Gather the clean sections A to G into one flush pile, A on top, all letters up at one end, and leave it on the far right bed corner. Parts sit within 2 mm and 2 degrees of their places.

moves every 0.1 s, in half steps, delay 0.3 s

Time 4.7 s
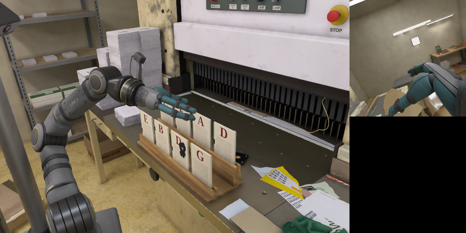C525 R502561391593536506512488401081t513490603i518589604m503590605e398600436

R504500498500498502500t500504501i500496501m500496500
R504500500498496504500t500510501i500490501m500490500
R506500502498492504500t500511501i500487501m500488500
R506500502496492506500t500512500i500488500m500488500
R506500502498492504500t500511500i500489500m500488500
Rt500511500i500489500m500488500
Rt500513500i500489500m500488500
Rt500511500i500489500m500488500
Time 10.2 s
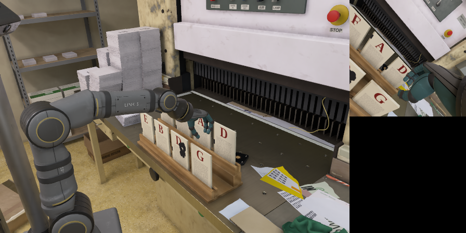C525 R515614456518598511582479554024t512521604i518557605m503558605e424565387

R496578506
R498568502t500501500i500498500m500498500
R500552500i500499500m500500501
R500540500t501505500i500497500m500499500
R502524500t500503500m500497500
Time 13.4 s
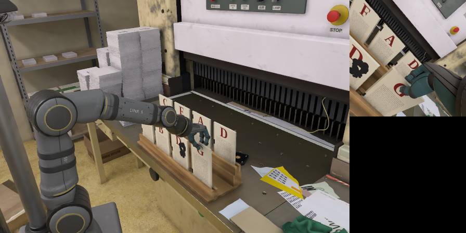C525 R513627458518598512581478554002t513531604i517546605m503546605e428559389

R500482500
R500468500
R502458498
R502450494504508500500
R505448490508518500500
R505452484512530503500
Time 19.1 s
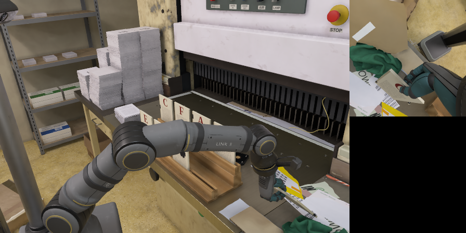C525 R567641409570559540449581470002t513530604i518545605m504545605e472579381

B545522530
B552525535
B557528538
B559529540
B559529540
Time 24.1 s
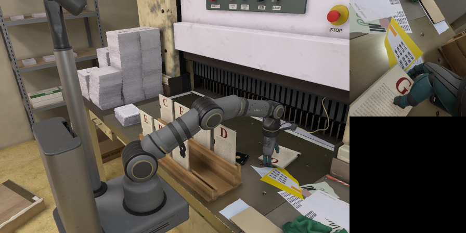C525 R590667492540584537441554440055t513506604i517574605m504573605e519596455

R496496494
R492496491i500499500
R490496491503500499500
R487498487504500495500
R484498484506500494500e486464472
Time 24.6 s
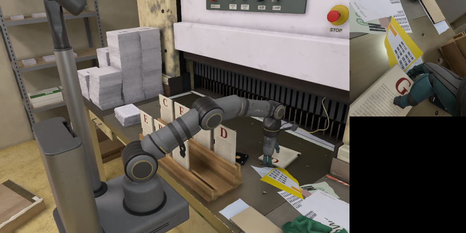C525 R590667492539584539440555441055t513506604i518574605m504573605e519595454

hold
R490498491
hold
hold
hold
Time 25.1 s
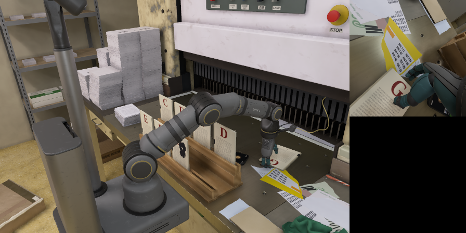C525 R588667489542581541442558443055t513506604i518573605m504573605e517590451

hold
R497496497
R494490494
R485476495495494496500
R477462499491488495500t500503500i500498500m500497500
R466452506484478492500t500509500i500492500m500492500
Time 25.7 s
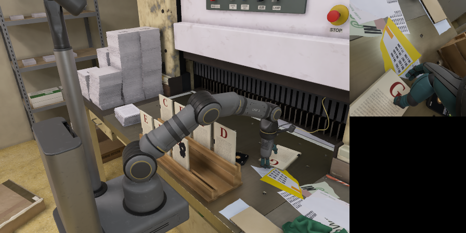C525 R587666489542581541442559443055t513506604i518573605m504573605e516589450

R458446511478470491500t500512500i500488500m500488500
R452444518475462487500t500512500i500488500m500488500
R446442522472456484500t500501500i500499500m500499500
R441440527470450482500t500506499i500496499m500498499
R436438529468446481500t500502500i500496500m500497500
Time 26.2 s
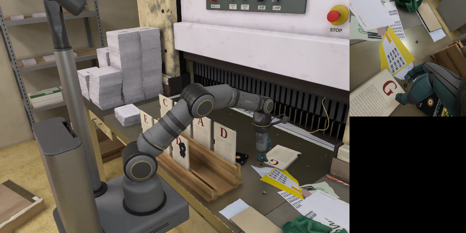C525 R582659489541583539452556432036t513515604i518564606m504564605e511582450

R432436532467442479500t500503500
R430436534467440479500t500501500i500498500m500499500
R427438537468438477500m500499500
R424438538468436477500t500502500i500498500m500499500
R422438539470436477500t500506499i500496499m500497499
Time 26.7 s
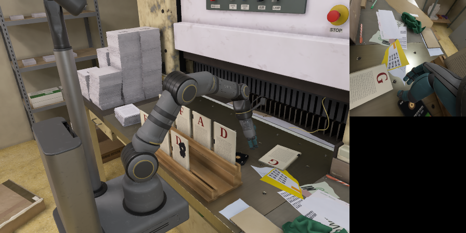C525 R570647495539585536487543411025t513520604i518558605m504558605e499572453

R422438539470434477500t499500500i500501500m500499500
R422438539472434478500i500502500
R420438539472432478500t500497501
R419440541473432479500m500501500
R419442541473432479500
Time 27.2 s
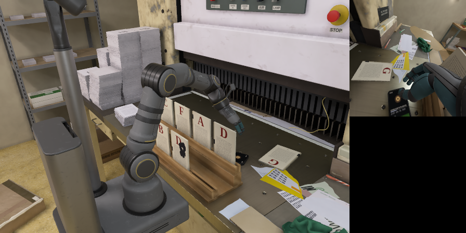C525 R554635502537586534533522408021t513523604i518556605m504557605e484564451

R422444539473432479500
R422444539473432479500
R422446539473432479500
R422450539473432479500
R422454539473432479500
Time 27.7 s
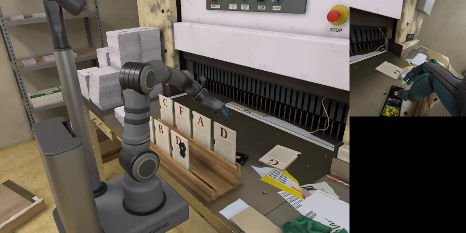C525 R538623510534587535573499431025t513521605i518557605m504558605e469560445

R424458538472432478500
R425460536472434476500e446506461
R428464533471434473500
R429472531471438473500
R431478530471440473500
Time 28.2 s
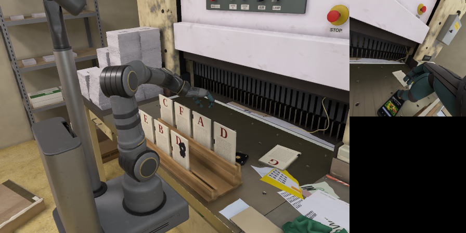C525 R523614518532589533593477473025t513521605i518557605m504558605e457559437

R434484527473444474500
R439490524475446473500
R442494521477452475500
R449498519478456476500
R457500515482464479500
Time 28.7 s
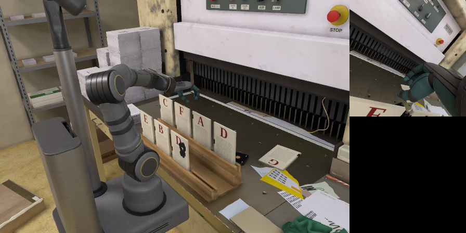C525 R509609524535589530589459518025t513521605i518558605m504558605e449561430

R466502512487472483500
R481502506491482489500
R491502503
hold
hold
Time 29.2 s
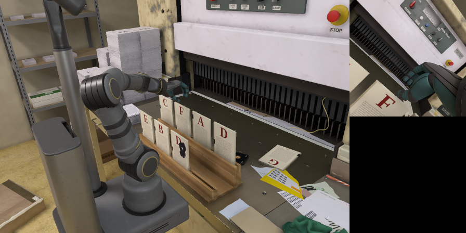C525 R499609527541587528574450546025t513521605i518558605m504558605e446562426

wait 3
R504500499
R506500500
hold
R504500499
hold
hold
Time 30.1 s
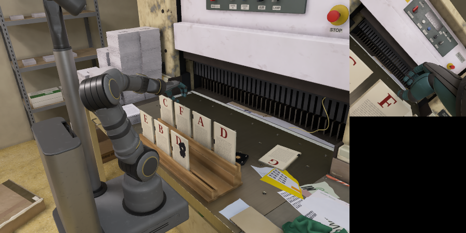C525 R499609528542586528572450549025t513521605i518558605m504558605e446562425

R504518499
R506538500499502502500
R508556501
R506560500t500504500i500498500m500497500
R504554499t500503499i500499500m500499500
R503542499t500507498i500497499m500498499
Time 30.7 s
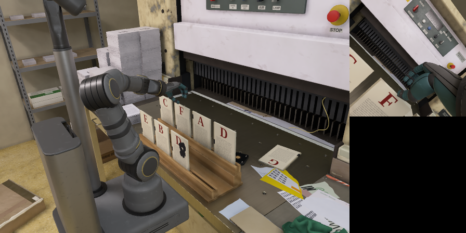C525 R499611528542587528572450548025t513521605i518558605m504558605e446562426

R503526499t500502500i500497500m500497500
Rt500502500i500499500m500499500
Rt500505499i499497500m500499500
Rt500502500i500497500m500496500
Rt500502501i500497501
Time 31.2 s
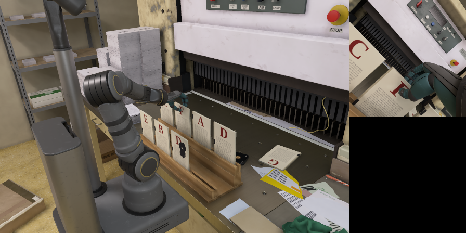C525 R499621528541587527572450548017t513526604i518555605m504555605e448561430

Rt500501501i500497500m500496500
Rt500503500i500495500m500496500
Rt500504500i500495500m500496500
Rt500504500i500495500m500496500
Rt500499500i500500499
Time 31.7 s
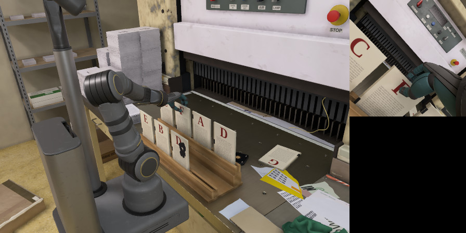C525 R499621528541587527572450548010t513529604i518551605m504551605e448561430

Rt500504498i500497498m500500499
Rt501509497i499494498m500499499
Rt501510497
Rt501508498m500498499
Ri500495498
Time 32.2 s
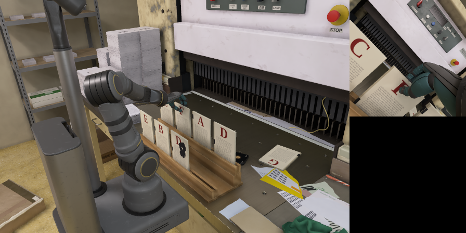C525 R499621528541587527572451548006t513530604i518548605m504548605e448561430

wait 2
R502492501
R502482501
R503470499
R503458499
R503446499
R504438499502502501500
R512438502503508503500
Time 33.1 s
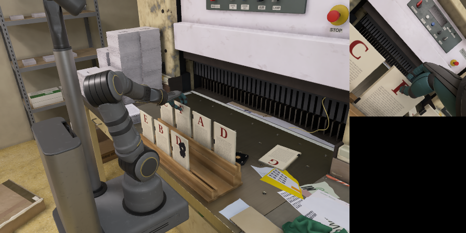C525 R499619528541587527572451548005t513531604i518547605m504548605e447561429

R522444505508516509500
R534456505510526514500
R543466504513536519500
R552476501515544524500
R560486497516552527500
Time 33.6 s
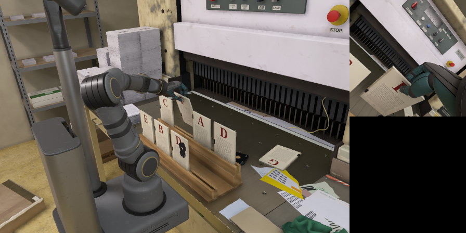C525 R501609528541587527575451545003t513531604i518546605m504548605e447562427

R568496493516558527500
R571502488518562527500
R577510483518564529500
R580514480518566529500t500507497i500496499m500498499
R586520476518568529500
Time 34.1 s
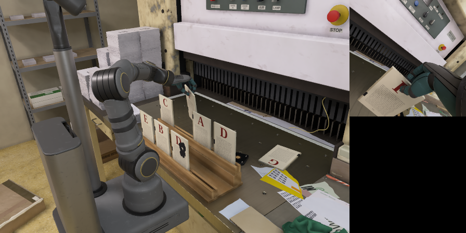C525 R510604528535591525591461516003t513532604i518547605m504548605e453560434

R587524474518568529500
R590528471520568530500
R590532469520568530500
R593534468522568528500
R594536464522568528500
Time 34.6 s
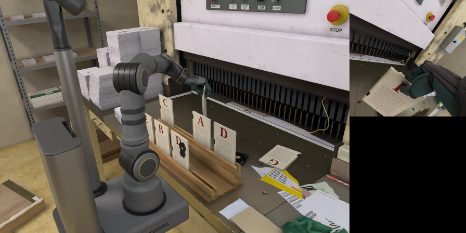C525 R525607524527594522593481470003t513532604i518547605m504547604e466560444

R595538462525568525500
R593540461528566524500
R594542459531566521500
R594542459534566520500
R592542459536566518500
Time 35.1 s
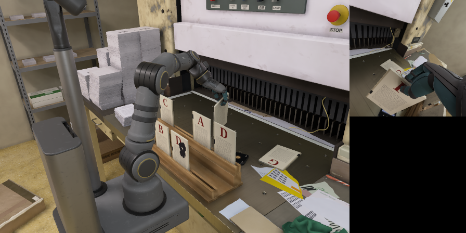C525 R542614518519595526571505430003t513532604i518546605m504547604e479563452

R590542458537566516500
R588544457539564515500
R586544457540564513500
R586544457540564511500
R582542458541562509500
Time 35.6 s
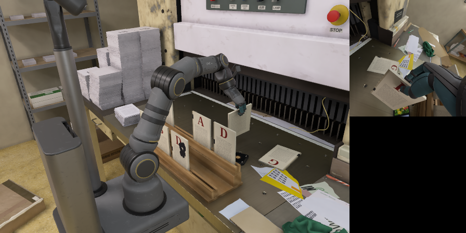C525 R560622511520590538532531410003t513532604i518546605m504547604e491568455

R578540461544562508500
R573538463544560506500
R567536463543558504500
R562534466541554503500
R555532468540548501500
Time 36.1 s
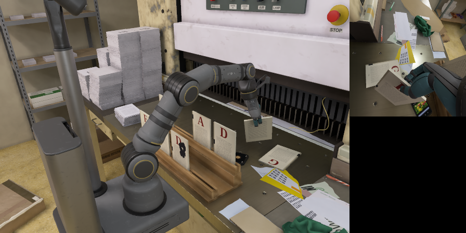C525 R577631504533580551490556418003t513532604i518546605m504547604e501574453

R549528472536542499500
R542524476532536498500
R533518482526528498500
R521510488517518499500
hold
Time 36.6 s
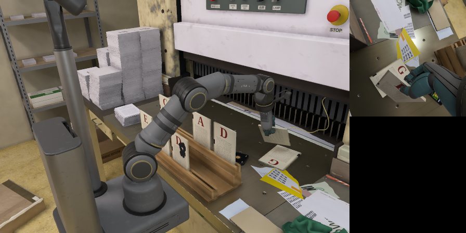C525 R590637498550566556464575445003t513532604i518546605m504547604e506577449

hold
R501500498500502500500
hold
Rt502507498
hold
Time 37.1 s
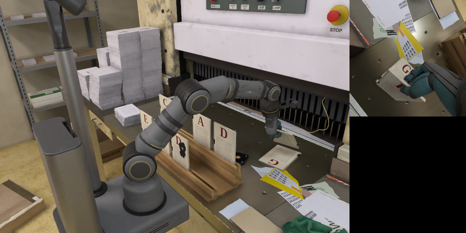C525 R594639495558559557458581459003t513531604i518546605m504547604e508577446

hold
hold
hold
R497498501
hold
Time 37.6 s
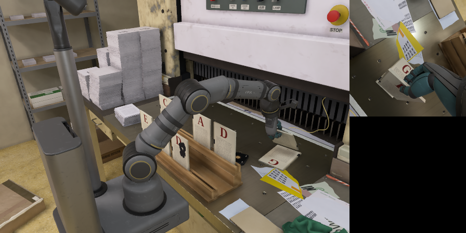C525 R594639495558559556458581459003t513531604i518546605m504547604e508577447

hold
hold
hold
R503508503499506497500
R504518508497510495500
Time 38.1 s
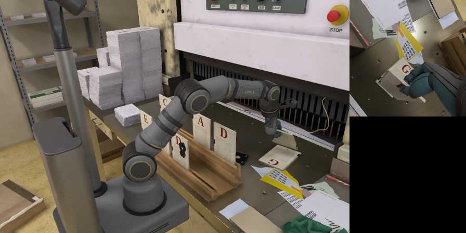C525 R594639495558559556458581459003t513531604i518546605m504547604e507577447

R505522510497514495500
R503522509497514497500
R503518505
R502518501
R495518496
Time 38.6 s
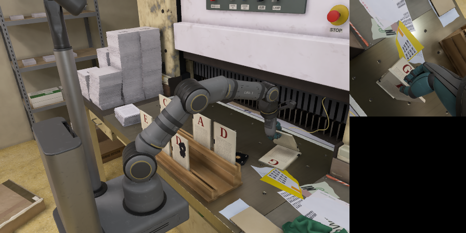C525 R595641496561559553457581460003t513531604i518546605m504547604e507578448

R490520491499502502500
R482524484499502504500
R478532478497502508500
R477538475497500508500
R477544475497500509500
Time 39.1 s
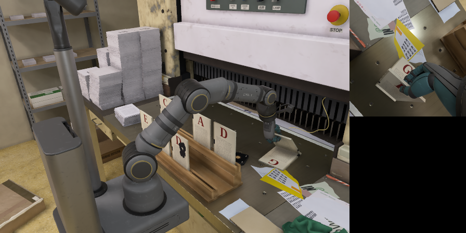C525 R594645496564559550456581461003t513531604i518546605m504547604e508578449

R478546476497500509500
R482548479497500509500t500505499m500499500
R485548482496500511500t500502500i500499500
R486546485494500513500t500499500i500501500m500500499
R489540488493500515500t500498500m500501500
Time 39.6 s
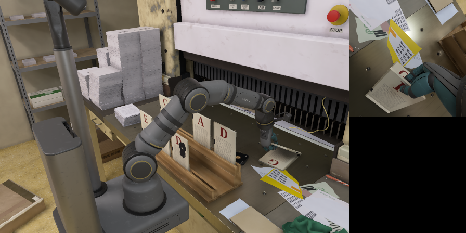C525 R590653492561563548452578460003t513532604i518547605m504548605e507577448

R492534491491500516500t500497499i500501499m500502499
R496528494490500518500t500497500i500502500m500502500
R499524497487500519500t500494500i500507500m500505500
R501522498485498520500t500488501i500514500m500511501
R502518501485496520500t500484500i499519499m500515500
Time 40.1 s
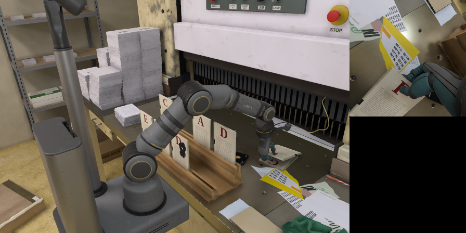C525 R587662489556570546445572457007t513530604i518549605m504550605e510580448

R502516501486496516500t500482500i500518499m500518500
R502512501487496513500t500487500i500511500
R502508501491494510500m500509499
R502506501494494506500m500503500
hold
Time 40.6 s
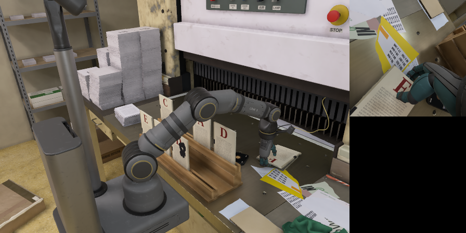C525 R587666489545580539437560450041t513514604i518568605m504566605e515587452

R500502500497496501500m500499500
R500500500498496499500m500499500
R500498500499494497500i500501500
hold
R500496500
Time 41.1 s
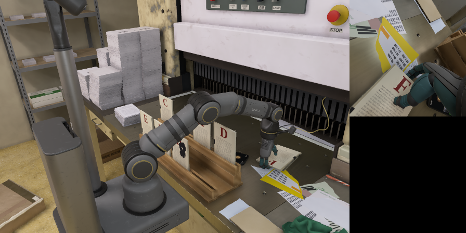C525 R587668489540584537437555445054t513506604i518572605m504574605e516590454

R499496497501498498500
R496496494503498497500i500501500
R490496491504498495500
R485496487506500494500
Ri500499500
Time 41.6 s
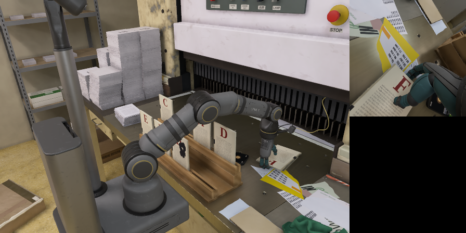C525 R587667489540584537439555443055t513506604i518573605m504573605e516590454

R492498491503500497500
R497498497
hold
hold
hold
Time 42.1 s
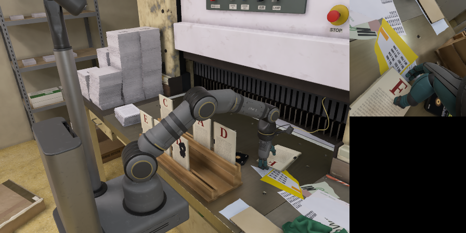C525 R585667487543581540441559445055t513506604i518573605m504573605e514585452

R503502503500490500500
R506504508500480500500
R507504511500476500500
R507502511500478500500
R507498511500484500500
R510496509
